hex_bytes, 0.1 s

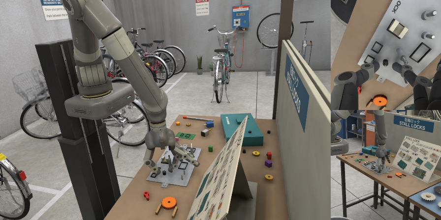R -62 564 779, 1 100 -3, 98 -1 17, 29, tips 0 -27 177, 30 121 160, 0 25 179, -30 124 157. Base. Camera 599, -4 38 93, 99 10 0

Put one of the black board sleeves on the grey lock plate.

80D8237307FF80A8A8CB38008008008008217E9800800800800800800800800800
